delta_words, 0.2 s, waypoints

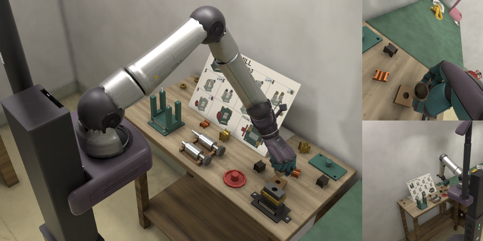R 333 995 915, 0 100 0, 68 0 -74, 24, tips 15 19 124, 15 72 125, 6 44 67, -10 40 59, -21 39 54. Base. Camera 1085, 0 65 76, 100 0 0

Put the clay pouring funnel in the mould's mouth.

R left 12 up 57 near 27 tipaway 0 close 14t501511498i501490498m500500499r500501498l500500499 B500500500
